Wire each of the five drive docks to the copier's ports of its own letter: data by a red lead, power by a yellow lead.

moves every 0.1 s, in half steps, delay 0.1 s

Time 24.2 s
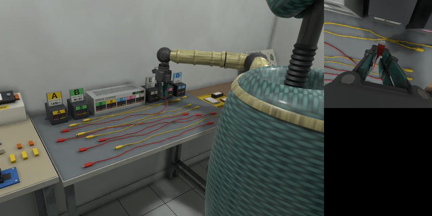C524 R501626584500600500582500557016e617566556

R468516518
R472526523
R484528516
R493524508
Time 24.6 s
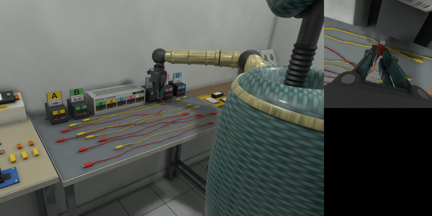C524 R495631589500600500580500560016e610564557

R499514502
hold
hold
hold
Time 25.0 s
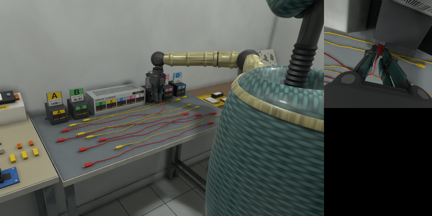C524 R494633589500600500580500559016e610564557

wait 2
R503500502
hold
R502498501
hold
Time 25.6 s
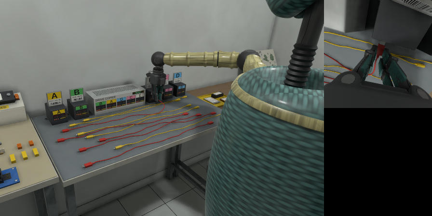C524 R495633590500600500580500559016e610564557

hold
hold
R498498499
R496496502
R495496504
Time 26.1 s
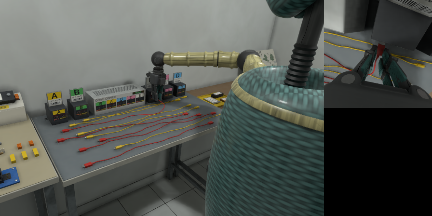C524 R494633590500600500580500559016e610564557

R494498506
R493498505
R490500508
R488500512
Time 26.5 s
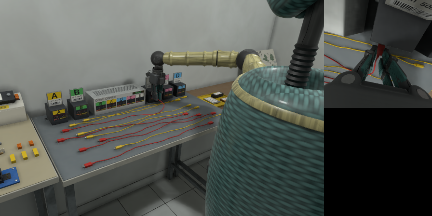C524 R494633591501600499581500559016e608564558

R488500516
R499502502502500501500
R497502501503500502500
hold
